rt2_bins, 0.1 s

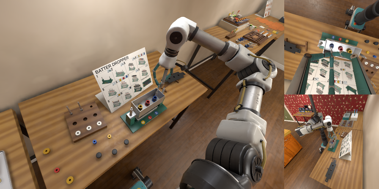R 433 -366 1116, 1 0 -100, 25 97 0, 3, tips 0 -7 198, 7 5 199, -7 4 199. Base. Camera 159 73 1627, 41 -48 -78, -63 -77 13

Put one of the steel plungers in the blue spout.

0 128 128 128 128 128 128 255 128 128 128 128 128 128 128 128 128 128 128 128
